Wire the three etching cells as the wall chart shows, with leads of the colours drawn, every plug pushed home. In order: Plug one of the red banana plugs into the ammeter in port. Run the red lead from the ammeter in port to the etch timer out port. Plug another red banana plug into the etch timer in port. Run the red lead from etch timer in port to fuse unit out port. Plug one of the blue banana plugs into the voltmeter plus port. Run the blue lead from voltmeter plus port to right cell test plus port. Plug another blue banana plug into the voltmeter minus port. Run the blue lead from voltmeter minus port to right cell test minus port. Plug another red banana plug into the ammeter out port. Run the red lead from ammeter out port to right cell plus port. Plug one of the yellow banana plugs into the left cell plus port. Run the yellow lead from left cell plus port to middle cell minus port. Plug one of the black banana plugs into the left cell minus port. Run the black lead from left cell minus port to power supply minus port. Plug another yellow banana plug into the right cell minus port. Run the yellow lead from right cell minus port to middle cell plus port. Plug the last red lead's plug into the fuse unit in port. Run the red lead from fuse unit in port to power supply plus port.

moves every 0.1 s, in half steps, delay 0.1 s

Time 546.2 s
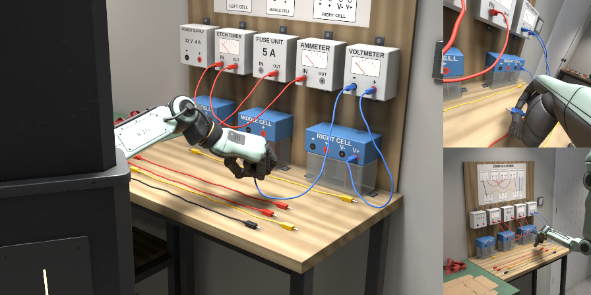C519 R527631581528591532595478479000t522542628i524567631m508554576r487552568e425593498

R596464463497544492500
R597468471497544490500
R596478489497542488500
R590488507495542487500
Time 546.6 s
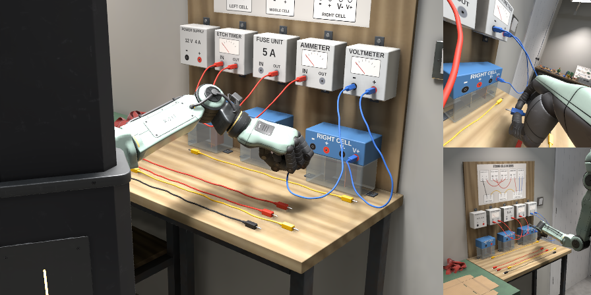C519 R548624573542589520582472451000t522542628i524567631m508554576r487552568e436591510

R578492524495536487500
R565496535497526488500
R549498535497516492500
R537498532498508496500
